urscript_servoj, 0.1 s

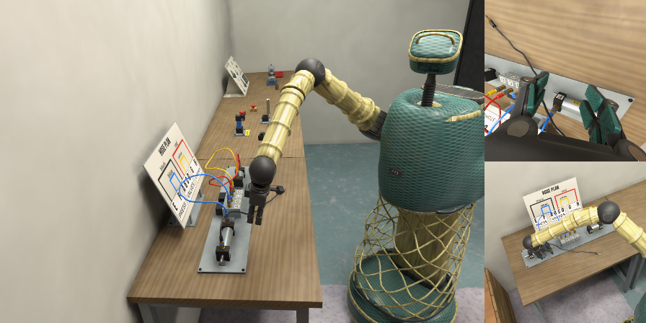R joints 132 3 28 77 -42 -76 81, 850 -106 1025, -7 -35 -94, 69 66 -29, 67. Torso joints 566. Base. Camera 1415 792 1793, -45 -76 -46, -84 54 -8
servoj([2.3035, 0.0596, 0.4935, 1.3445, -0.7288, -1.3349, 1.4094])
rq_move(103)
set_torso([0.566])
set_base([0.000, 0.000, 0.0000])

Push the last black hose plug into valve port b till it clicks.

servoj([2.3206, 0.1923, 0.5284, 1.4450, -0.7098, -1.3709, 1.2307])
set_base([0.000, 0.000, -0.0002])
